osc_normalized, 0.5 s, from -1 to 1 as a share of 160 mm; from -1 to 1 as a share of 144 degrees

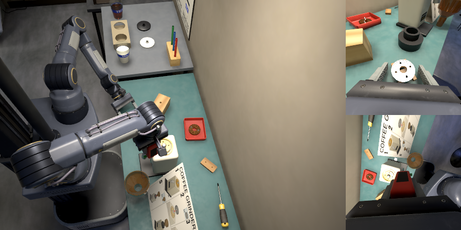R 386 -201 389, 0 1 -100, -94 -35 0, 42. L 334 155 28, 41 -71 -57, -87 -50 0, 82. Base. Camera 338 -600 1281, 15 50 -85, 98 -20 5

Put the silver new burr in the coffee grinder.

[0.000, 0.000, 0.000, 0.000, 0.000, 0.000, 0.42, -0.001, 0.001, 0.002, 0.000, 0.000, 0.000, 0.20, 0.000, 0.000, 0.000]
